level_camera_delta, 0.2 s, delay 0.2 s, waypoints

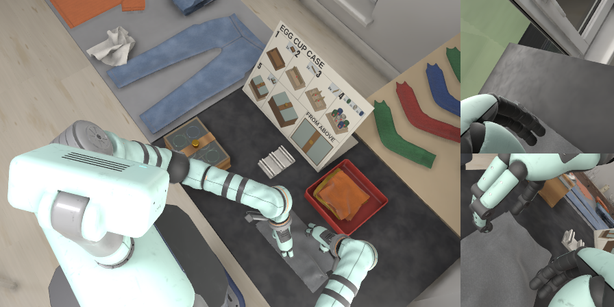R 250 1177 273, -2 100 3, -58 -4 81, 43, tips 13 12 105, 18 67 105, 3 67 105. L 144 1167 266, 2 99 15, -41 -13 90, 41, tips 12 -12 104, 18 -66 105, 4 -67 105. Base. Camera 1228, 0 90 43, 100 0 0

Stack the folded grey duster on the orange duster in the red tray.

R493508518500499500499t500500500i500500500m500501500 L520514487484479499499t500500500i500501500m500501500 B500500500
